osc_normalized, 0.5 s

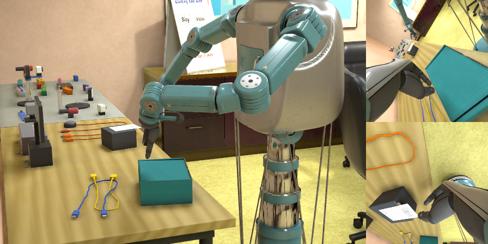R 364 -552 867, 74 65 -15, -26 7 -96, 12, tips 15 28 125, 15 66 126, 7 44 74. L 512 123 922, 16 -5 -99, 19 98 -1, 0, tips 15 -36 124, 16 -58 126, 6 -44 74. Base. Camera 889 1802 1416, -27 -94 -23, -96 28 -2

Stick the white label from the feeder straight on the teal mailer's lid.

[0.045, 0.018, -0.011, 0.000, 0.000, 0.014, 0.75, 0.000, 0.000, 0.000, 0.000, 0.000, 0.000, 0.000, 0.000, 0.000, 0.000, 0.000, 0.000, 0.000, 0.000, 0.000, 1.00, 0.000, 0.000, 0.000, 0.000, 0.000, 0.000, 0.000, 0.000, 0.000, -0.001, -0.002, 0.000]
